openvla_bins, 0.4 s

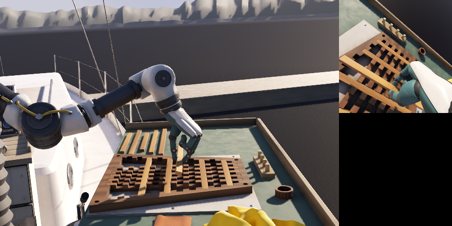R 30 119 1174, -23 95 23, 97 23 -1, 4, tips 15 33 124, 16 59 126, 7 45 64, -10 43 57, -22 42 52. Base. Camera 448, -5 -98 -21

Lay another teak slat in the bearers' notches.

128 149 132 128 128 126 0 128 128 128 128 128 128 128 128 128 128 128 128 128 128 128 128 128 128
